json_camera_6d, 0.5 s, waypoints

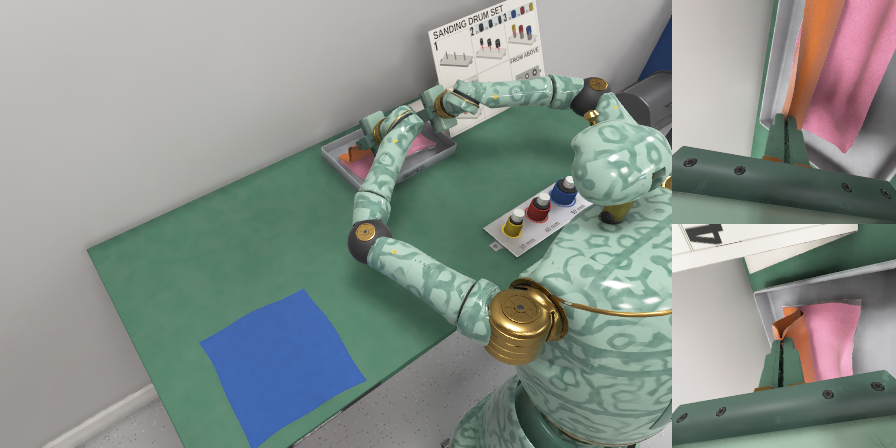R 225 -291 1395, -41 5 91, 41 90 13, 2. L 68 -208 1323, -39 4 92, 42 90 13, 2. Base. Camera 958, 0 -65 -76
{"right": {"position": [0.225, -0.291, 1.395], "rotation": [0.816, -0.430, 0.387, 0.412, 0.901, 0.133], "gripper": 0.002}, "left": {"position": [0.068, -0.208, 1.323], "rotation": [0.821, -0.435, 0.369, 0.416, 0.899, 0.134], "gripper": 0.002}, "base": [0.000, 0.000, 0.000]}

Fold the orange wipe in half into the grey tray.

{"right": {"position": [0.241, -0.258, 1.401], "rotation": [0.816, -0.431, 0.385, 0.413, 0.901, 0.134], "gripper": 0.000}, "left": {"position": [0.083, -0.175, 1.328], "rotation": [0.821, -0.435, 0.371, 0.419, 0.899, 0.126], "gripper": 0.001}, "base": [0.000, 0.000, 0.000]}
